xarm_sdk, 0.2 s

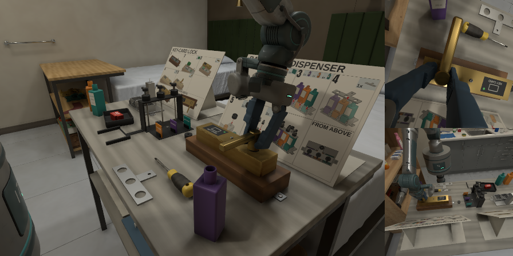R 616 -165 107, -27 7 -96, 11 99 4, 27. Camera 195 -447 357, 60 69 -40, 75 -66 -2
arm.set_servo_cartesian([616.0, -165.2, 107.4, 177.3, -16.3, 174.2])
arm.set_gripper_position(254)

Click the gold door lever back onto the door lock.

arm.set_servo_cartesian([613.8, -164.7, 102.1, 177.4, -16.4, 174.1])
arm.set_gripper_position(13)
